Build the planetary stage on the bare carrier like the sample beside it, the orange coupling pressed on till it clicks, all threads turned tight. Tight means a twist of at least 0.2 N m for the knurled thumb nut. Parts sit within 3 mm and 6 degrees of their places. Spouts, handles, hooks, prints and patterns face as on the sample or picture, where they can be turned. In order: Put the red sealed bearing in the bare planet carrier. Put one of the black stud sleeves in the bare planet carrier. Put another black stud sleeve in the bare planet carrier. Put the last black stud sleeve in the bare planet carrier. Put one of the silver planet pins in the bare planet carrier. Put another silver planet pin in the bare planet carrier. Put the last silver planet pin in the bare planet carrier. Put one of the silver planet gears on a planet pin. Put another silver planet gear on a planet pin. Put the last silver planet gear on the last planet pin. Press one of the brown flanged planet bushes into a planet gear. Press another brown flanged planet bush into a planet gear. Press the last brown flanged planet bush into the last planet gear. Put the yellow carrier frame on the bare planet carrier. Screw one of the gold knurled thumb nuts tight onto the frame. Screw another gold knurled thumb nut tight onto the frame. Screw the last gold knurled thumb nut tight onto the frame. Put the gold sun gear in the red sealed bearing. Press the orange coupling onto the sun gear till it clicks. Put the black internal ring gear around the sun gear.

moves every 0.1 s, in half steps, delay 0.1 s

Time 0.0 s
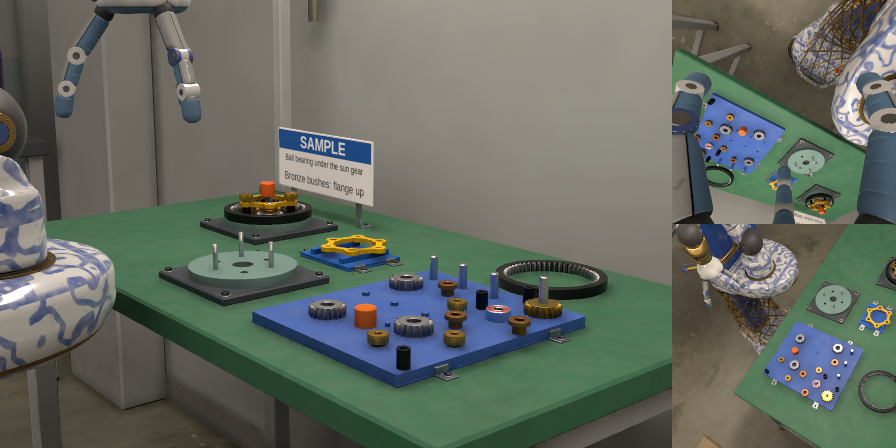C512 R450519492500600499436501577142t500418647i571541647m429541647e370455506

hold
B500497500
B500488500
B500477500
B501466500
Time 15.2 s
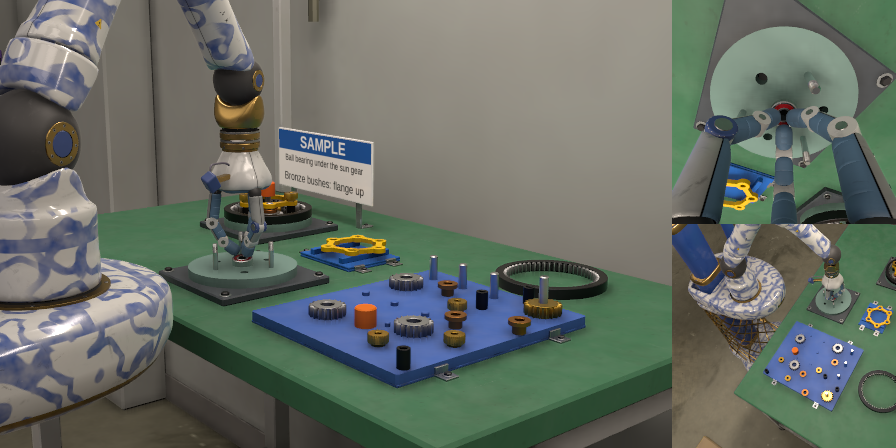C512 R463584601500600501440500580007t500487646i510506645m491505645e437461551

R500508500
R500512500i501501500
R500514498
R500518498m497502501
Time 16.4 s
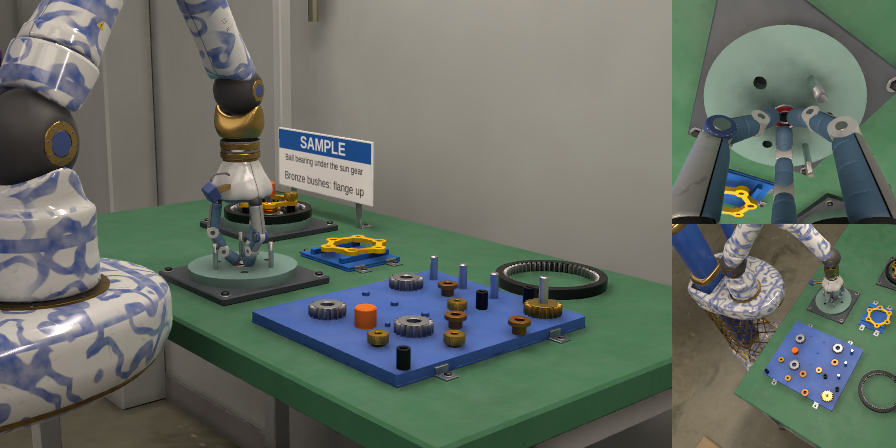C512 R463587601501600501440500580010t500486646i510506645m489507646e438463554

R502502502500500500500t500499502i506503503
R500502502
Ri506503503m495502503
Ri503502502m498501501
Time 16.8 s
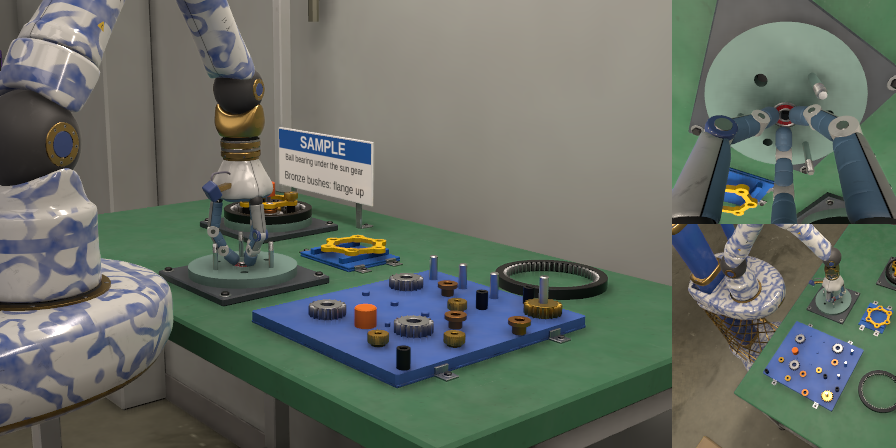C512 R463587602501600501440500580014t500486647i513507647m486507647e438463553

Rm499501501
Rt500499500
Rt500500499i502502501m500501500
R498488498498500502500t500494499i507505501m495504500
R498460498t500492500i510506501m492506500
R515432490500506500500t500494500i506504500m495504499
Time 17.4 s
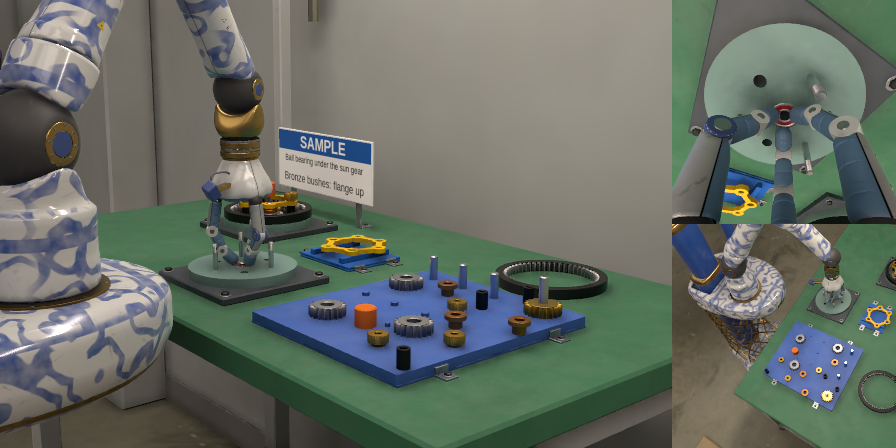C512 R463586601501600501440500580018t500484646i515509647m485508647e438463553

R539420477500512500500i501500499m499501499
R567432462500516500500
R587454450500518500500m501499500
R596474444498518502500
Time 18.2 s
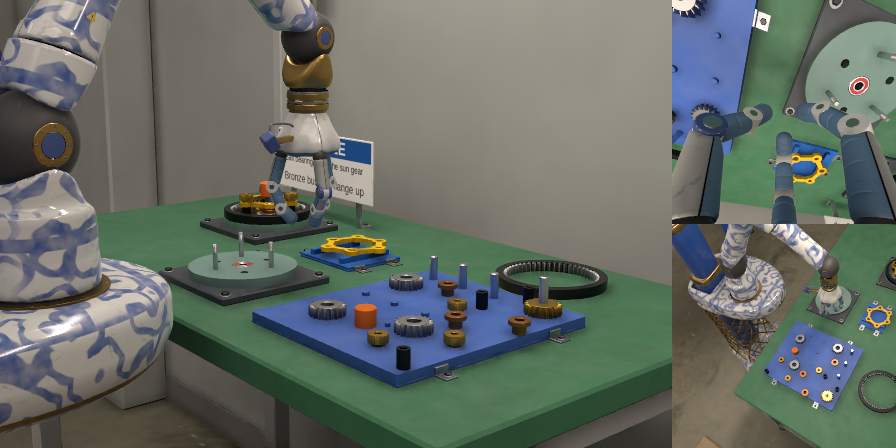C512 R493568583500600500458500591028t500478646i519511647m481511647e445458539

R600506442500518500500
R602508442498518500500
R600512440498518498500
R600516442500520498500
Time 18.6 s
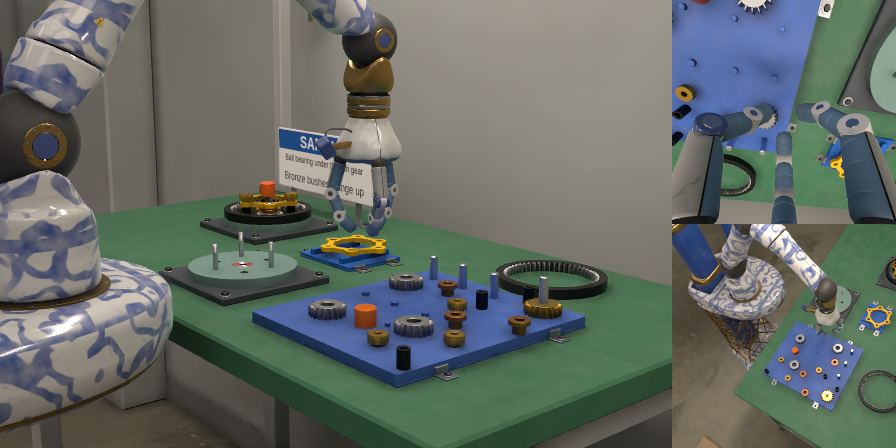C512 R512569573499600500469500595028t500478646i519511647m481511647e453462538

R600518442500520498500e557538499
R598522442500518498500
R596528444500516498500
R583534450500518498500
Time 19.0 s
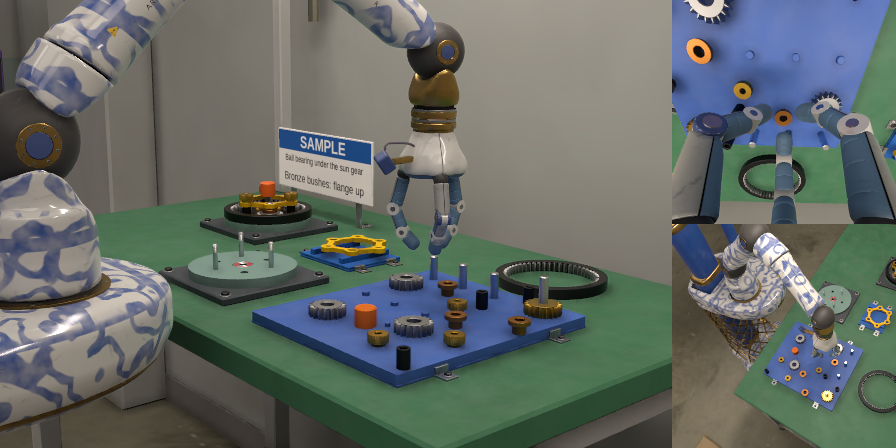C512 R532572560500600499482501598028t500478646i519511647m481511647e465470537

R561538463500518498500
R535530480500514498500
R515514492
hold
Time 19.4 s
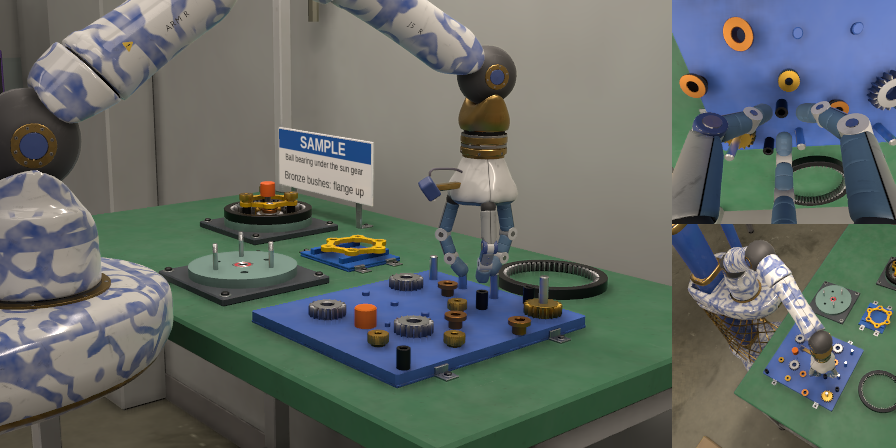C512 R546579552500600500494500600028t500478646i519511647m481511647e475480535

hold
R500502502
R502516502
R501532504
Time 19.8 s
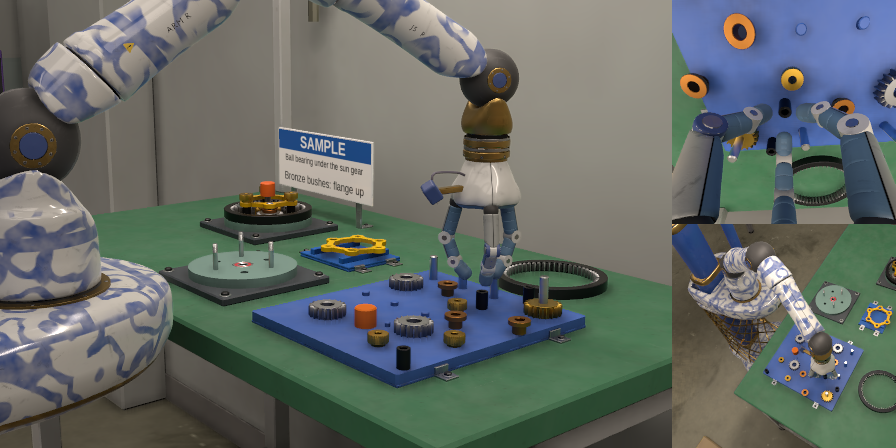C512 R546580552500600500495500600028t500478646i519511647m481511647e476481536

R502536502
R500528502
R500514500
hold
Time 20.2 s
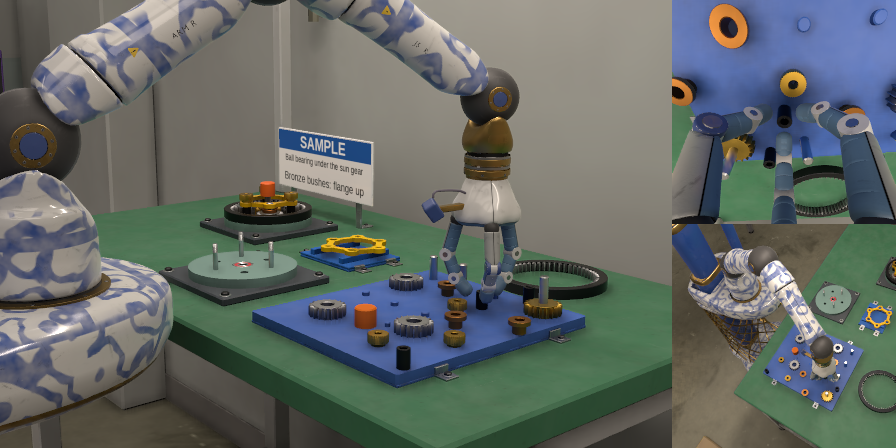C512 R547586553500600500494500600028t500478646i519511647m481511647e478483536

hold
R500500500
Rt500502500i497498500m502498500
Rt500505500i495497500m504497500
Rm504497500
Rt500505500i495497500m505498500
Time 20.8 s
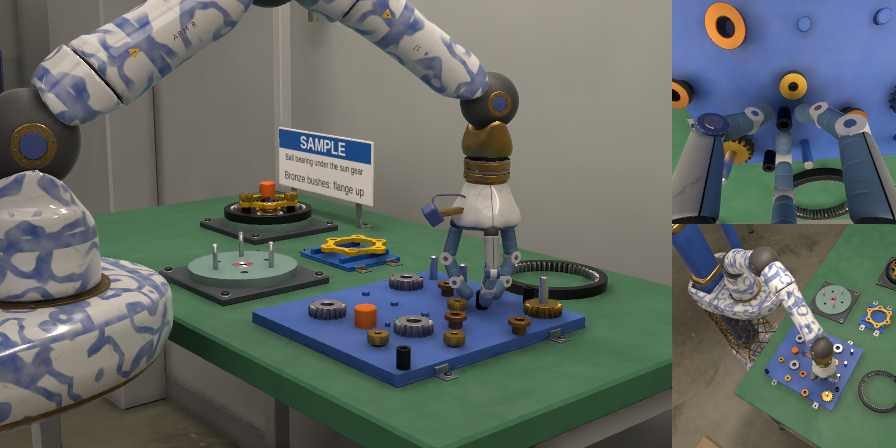C512 R547587553500600500494500600023t500480646i517510647m483510647e478483536

Rt500505500i495497500m505498500
Rt500505500i495497500m505498500
Rt500499500i499499499m505497500
Rt500503498i494496496m505497497
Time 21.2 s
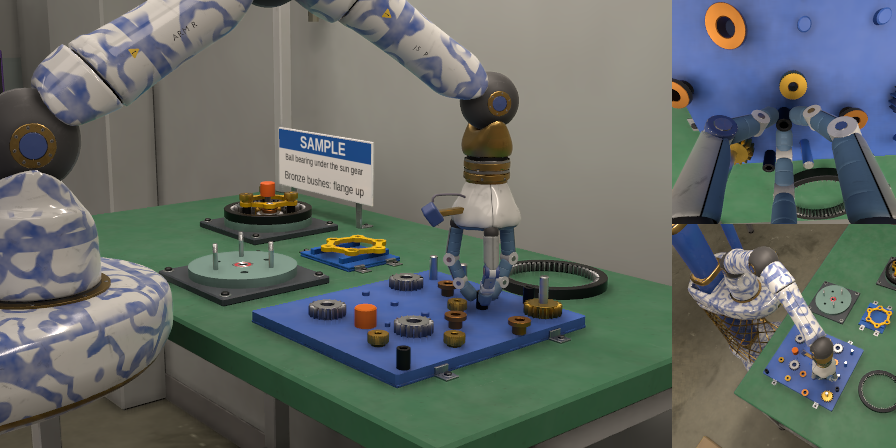C512 R547587553500600500494500600013t500486647i513507648m487508647e478483536

Rt500508496i489493494m510494494
Rt500509496i489494494m509495494
R498496500i490495495
R496480501
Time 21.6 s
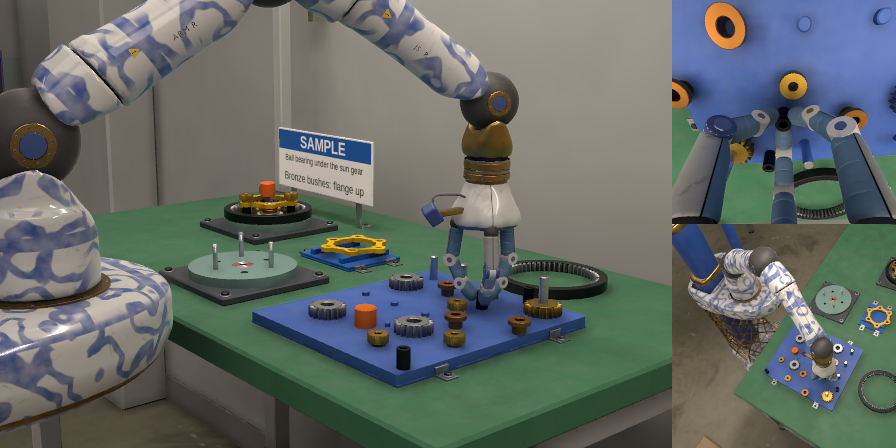C512 R547587553500600500494500600011t500486646i512506647m489507647e478483536

R491462507
R472452517
R450450530
R428454541
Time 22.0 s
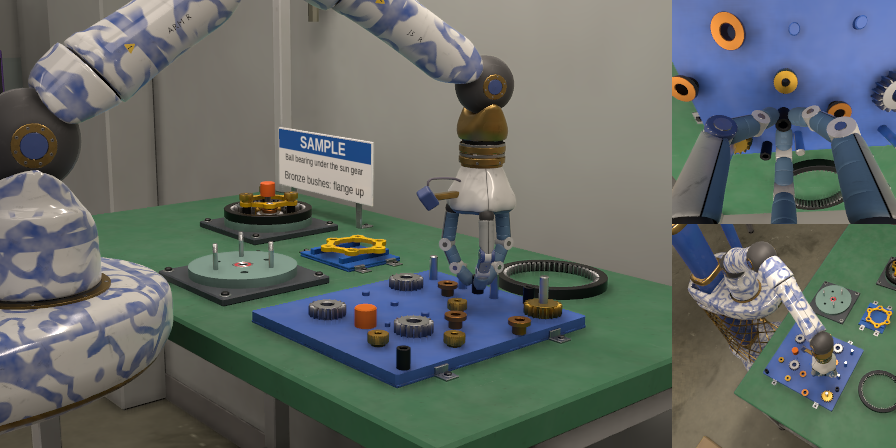C512 R544581554500600500494500600011t500486646i511507647m489507646e475479536

R417462550t500508496i490493494
R411472553t500509496i489493494m510493494
R408478555t500510495i488492493m512493493
R408482557t500511494i487492492m513492492
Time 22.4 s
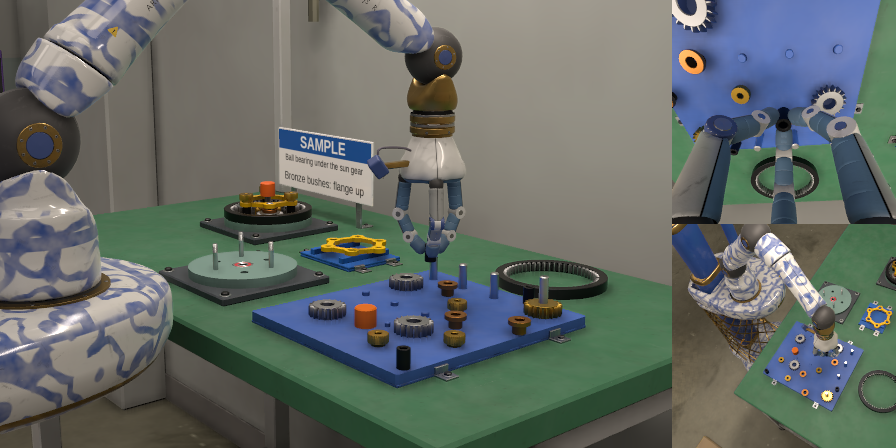C512 R528573564501600500494500600011t500486646i511507647m489507646e462468539

R408486557
R406490555t500511495i487491492e441476517
R406492555t500509495i489492493m511493493e444478515
R406494557t500508496i490493494m510494494
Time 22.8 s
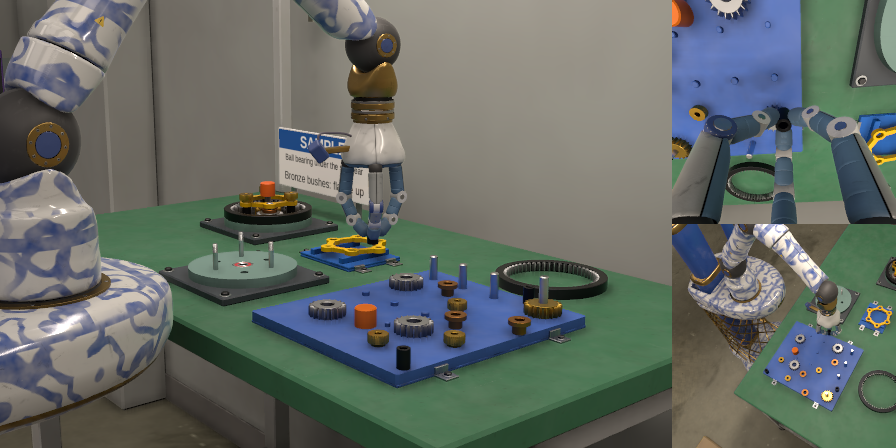C512 R506570577501600500495500600011t500486646i511507646m489506646e447461542

R408496557t500510496i489492494m511493494
R408500555500500500500
R409504553
R422506545t500510495i488492493
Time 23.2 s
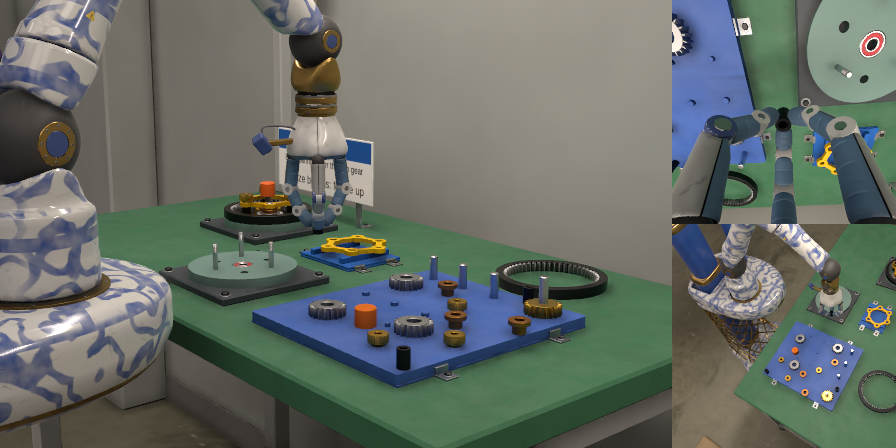C512 R487569589502600500495500600011t500486647i512506647m489506646e438458544

R439510537
R458512527
R471514519
R485510508
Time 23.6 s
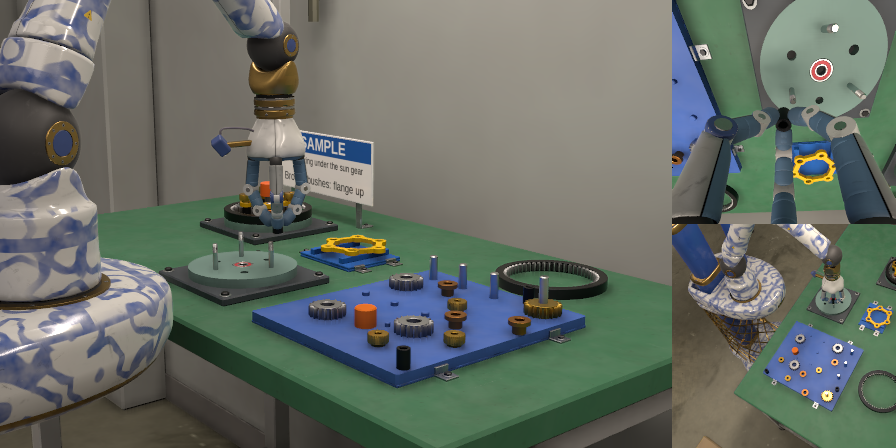C512 R476571596502600500494500600011t500486646i512506647m489506646e435458546

hold
hold
hold
hold
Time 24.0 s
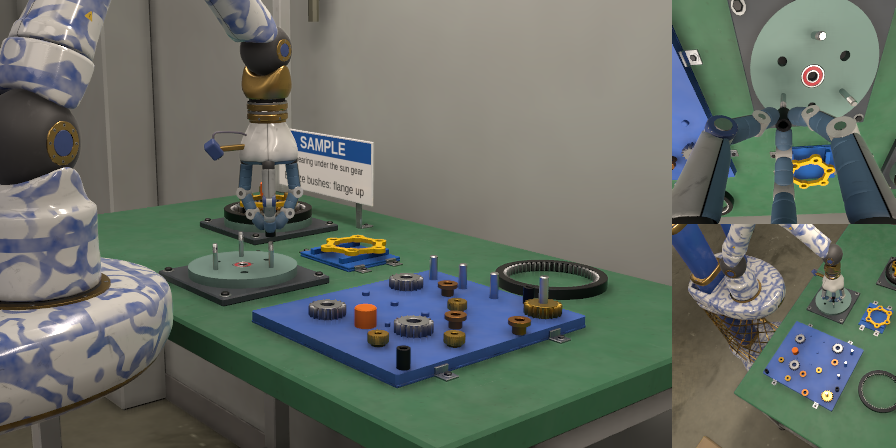C512 R474573597501600500495500600011t500486646i512506647m489506646e435458547

R500504500498500502500
R502508500
R502512500
R500514500
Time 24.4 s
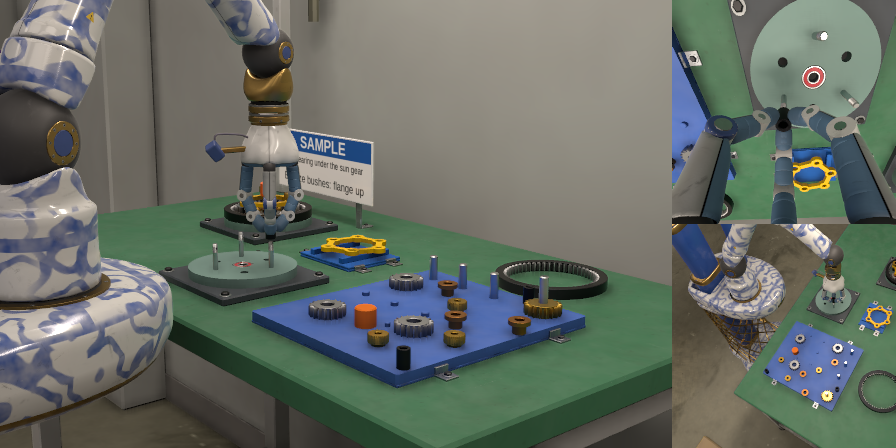C512 R474574597500600499495501600011t500486646i512506647m489506646e435459548

R500518500
R500522500
R500526498
R500530498
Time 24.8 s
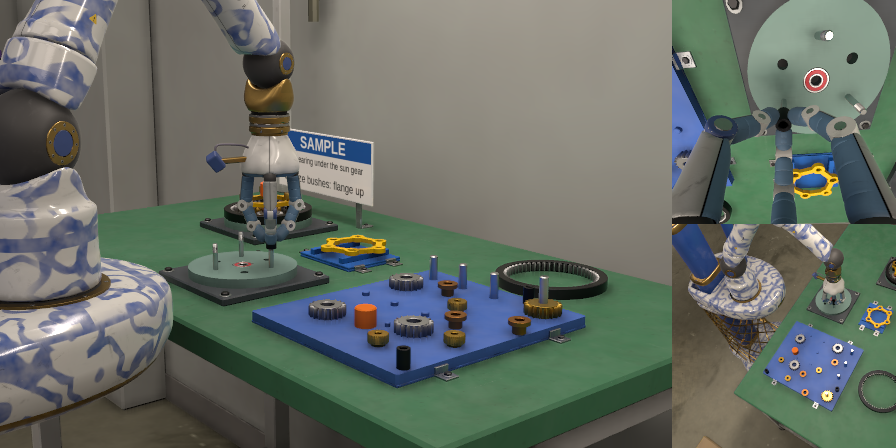C512 R474578597500600499495501600011t500486646i512506647m489506646e437460550

R500530500
R500524500
R498516500
R500510500
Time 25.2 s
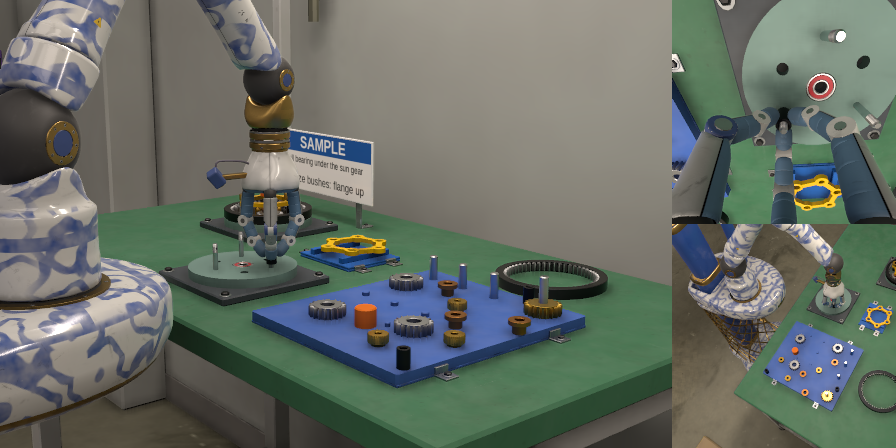C512 R474584597500600499494501600011t500486646i512506647m489506646e439463553

R500504500
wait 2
R500500500
Rt500508496i491494495m508494495
R500498500t500503499i497498499m503498499
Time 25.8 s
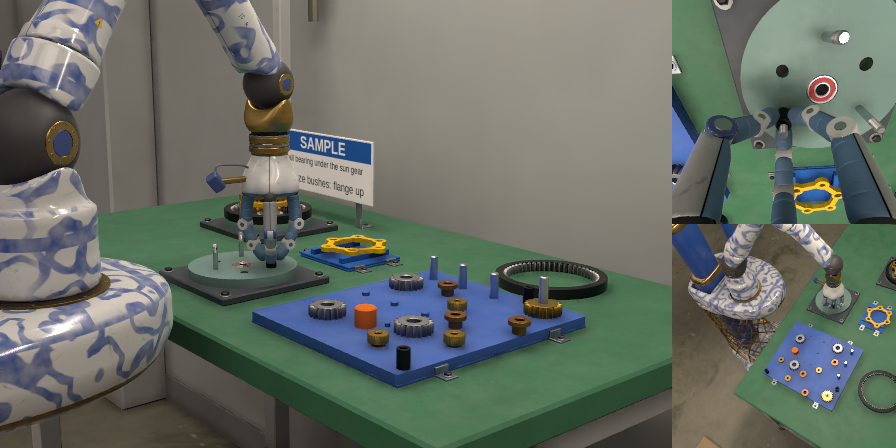C512 R474585597500600499494501600011t500486646i512506647m489506646e439463553

R500496500t500499500i501500500m499500500
R500494500t500499500i501501500m499501500
R500486498t500498499i501501499m499501499
R503466494t500498499i502501499m498501499
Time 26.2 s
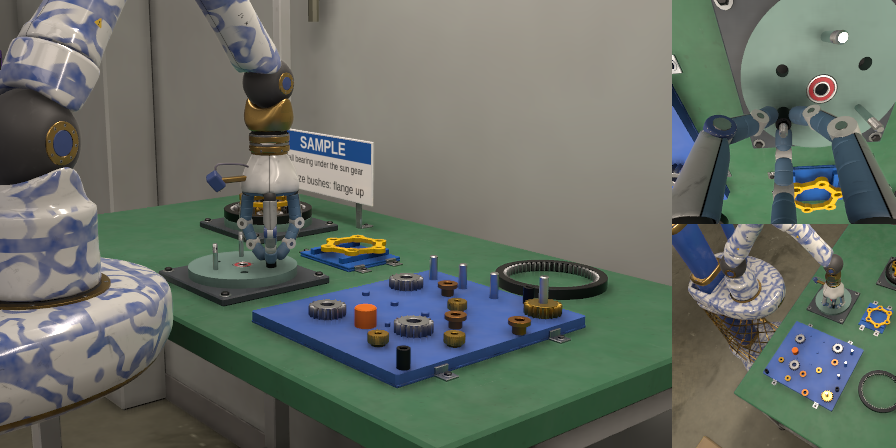C512 R474584597500600499494501600014t500484647i513507647m487507647e439463553

R506450485t500495500i506503500m495503500
R520448456t500495500i506503500m495503500
R534456426
R540468408t500498500i502501500
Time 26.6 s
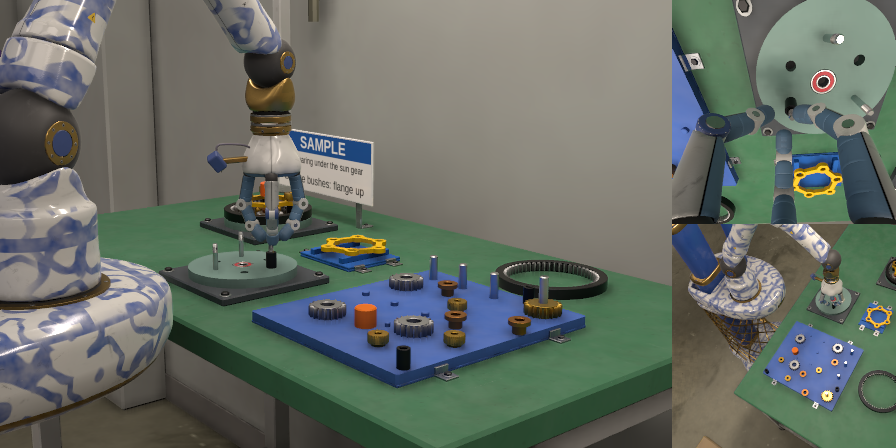C512 R477574591501600499494501600025t500479646i518510647m483510646e437457543

R541478402
R543484401
R543488401
R543492401
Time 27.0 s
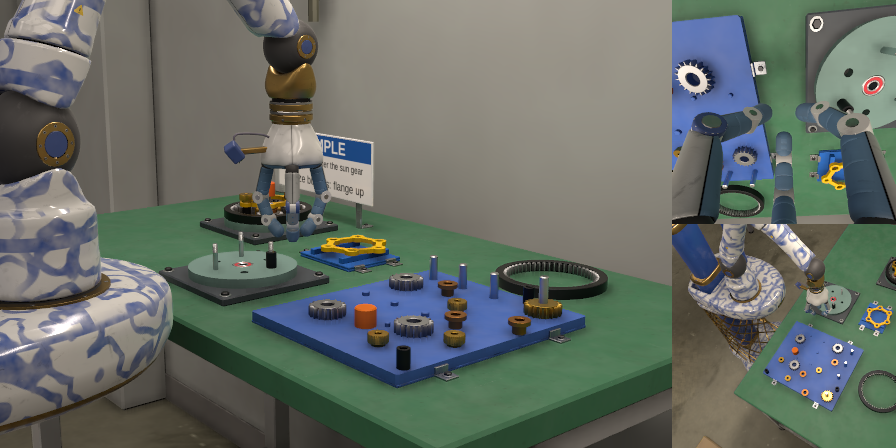C512 R484570573500600499495501600028t500478646i519511647m482511646e437454535

R543494401
R545496401
R545498401
R543502401500500498500
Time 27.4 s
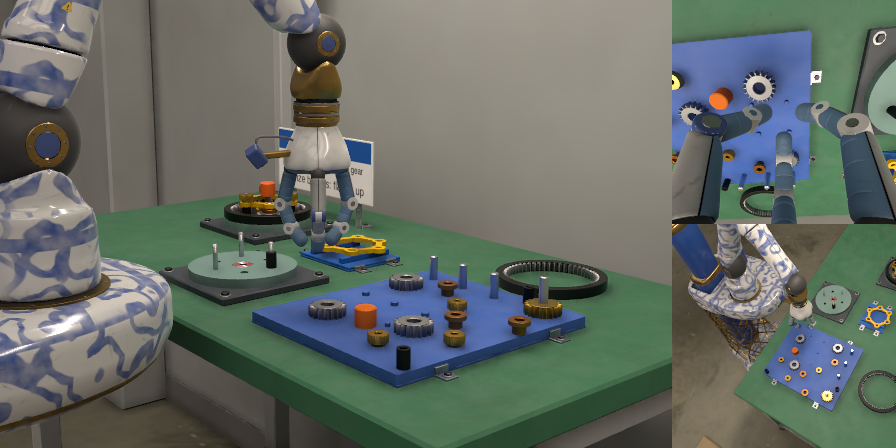C512 R494569549500600499494501600028t500478646i519511647m482511646e439452525

R543504401
R543504399
R543508401
R543510401e534512488
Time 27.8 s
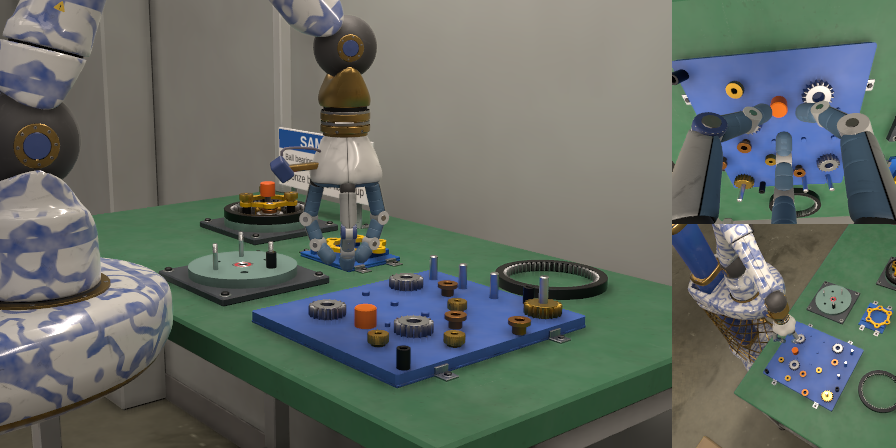C512 R502570531501600500494500600028t500478646i519511647m482511646e442452521

R543514401
R543520403
R540528406
R531534427
